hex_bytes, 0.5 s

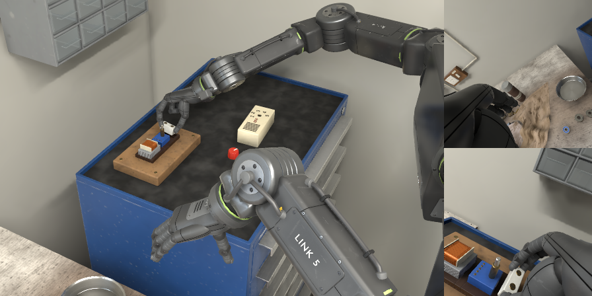R -113 783 1125, -30 92 -26, -88 -15 46, 29, tips 13 17 104, 20 56 105, 5 63 106, -9 36 47, -18 35 43. L -25 604 545, 0 100 0, 98 0 -21, 81, tips 13 10 103, 18 -89 104, 3 -90 105, -11 -90 102, -24 -88 86. Base. Camera 848, 2 60 80, 100 -3 0

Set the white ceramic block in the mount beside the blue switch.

7C07F68527F47EE80BD10800800800800800800800800800800800800800800800800800800800800800000800800800800800800800800800800800800800800800800800800
